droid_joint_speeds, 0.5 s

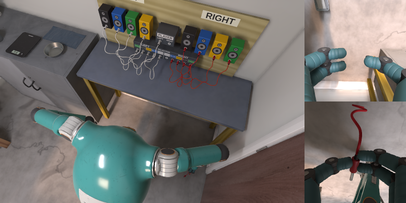R joints 65 65 -128 82 -12 1 -65, 230 -418 447, -6 18 -98, -94 -34 0, 6, tips 0 -12 129, 12 12 129, -12 9 131. L joints 17 73 -55 119 32 -55 -27, 195 344 537, -1 0 -100, 1 100 0, 26, tips 0 22 130, 12 -21 131, -12 -21 131. Torso joints 407. Base. Camera -92 -223 1978, 43 16 -89, 36 -93 1

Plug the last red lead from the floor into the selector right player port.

[0.05, 0.05, -0.03, 0.11, 0.02, -0.11, 0.02, 1.00, 0.000, 0.000, 0.000, 0.000, 0.000, 0.000, 0.000, 0.000, 0.000, 0.00, 0.00, 0.00, 0.00, 0.00, 0.00, 0.00, 0.79, 0.000, 0.000, 0.000, 0.000, 0.000, 0.000, 0.000, 0.000, 0.000, 0.000, 0.000, 0.000, 0.000]
